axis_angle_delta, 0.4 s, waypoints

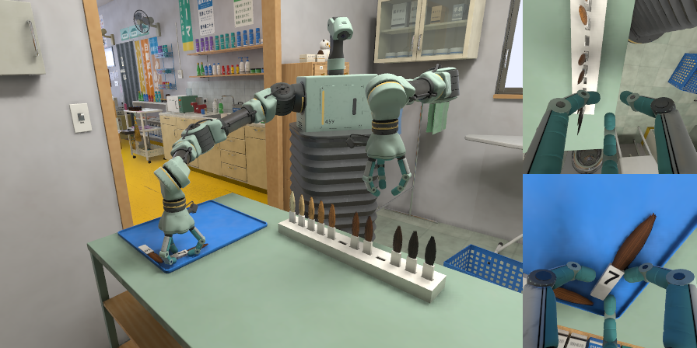R 476 -583 4, 1 -2 -100, 82 57 0, 44, tips 0 -30 133, 26 15 132, -26 15 133. L 550 -34 200, -5 10 -99, -97 25 8, 34, tips 0 26 147, 21 -13 146, -21 -12 146. Base. Camera 1293 -414 487, -95 8 -29, 10 99 -3

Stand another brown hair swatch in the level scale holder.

right position: 0.0 0.0 -0.2; gripper: 3.3; thumb: 0.0 0.6 0.0; index: -0.4 -0.2 0.1; middle: 0.4 -0.3 0.0
left position: 0.0 0.0 0.1; gripper: 3.4; thumb: 0.0 0.0 0.0; index: 0.0 0.0 0.0; middle: 0.0 0.0 0.0
base: 0.0 0.0 0.0
